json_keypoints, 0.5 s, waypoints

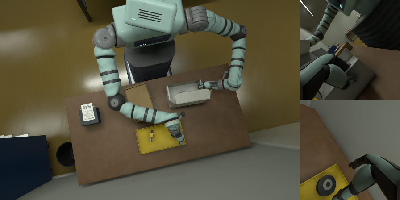R 637 44 835, 0 0 -100, 96 26 0, 78, tips 13 -7 104, 17 82 106, 3 85 105. L 380 270 770, -5 -31 -95, 16 94 -31, 3, tips 14 -35 102, 17 -50 105, 3 -49 105. Base. Camera 556 -107 1975, -14 3 -99, 22 98 0
{"right": {"points": [637.4, 43.4, 955.4, 590.0, 30.6, 835.4, 684.7, 56.5, 835.4], "thumb": [12.6, -7.1, 104.2], "index": [17.3, 81.8, 106.4], "middle": [3.1, 85.5, 105.4]}, "left": {"points": [386.5, 307.2, 883.9, 382.2, 280.6, 766.4, 378.6, 259.5, 773.5], "thumb": [13.8, -34.5, 102.3], "index": [16.9, -50.3, 105.0], "middle": [3.3, -49.1, 105.1]}, "base": [0.0, 0.0, 0.000]}

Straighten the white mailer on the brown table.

{"right": {"points": [637.0, 44.9, 950.4, 589.7, 32.1, 830.4, 684.1, 58.0, 830.4], "thumb": [12.6, -7.2, 104.7], "index": [17.4, 85.1, 105.6], "middle": [3.8, 85.7, 105.4]}, "left": {"points": [378.6, 306.9, 897.6, 377.4, 285.7, 778.2, 375.3, 252.8, 789.2], "thumb": [14.5, -25.6, 102.6], "index": [17.7, -58.5, 105.0], "middle": [3.4, -56.2, 104.4]}, "base": [0.0, 0.1, 0.000]}
